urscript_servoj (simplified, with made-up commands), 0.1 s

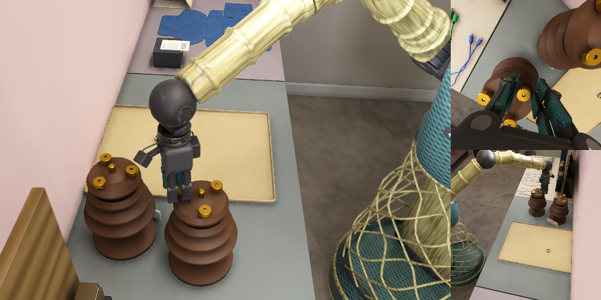R joints 129 0 10 62 -9 -67 21, 950 -152 1064, 0 0 -100, -20 -98 0, 33. Torso joints 603. Base. Camera 1189 420 1765, -39 -62 -69, -87 49 5
servoj([2.2469, 0.0068, 0.1729, 1.0856, -0.1553, -1.1716, 0.3619])
rq_move(180)
set_torso([0.603])
set_base([0.000, 0.000, 0.0000])

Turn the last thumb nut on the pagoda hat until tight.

servoj([2.2356, 0.0563, 0.2776, 1.0868, -0.2752, -1.1833, -0.0806])
set_base([0.000, 0.000, -0.0003])
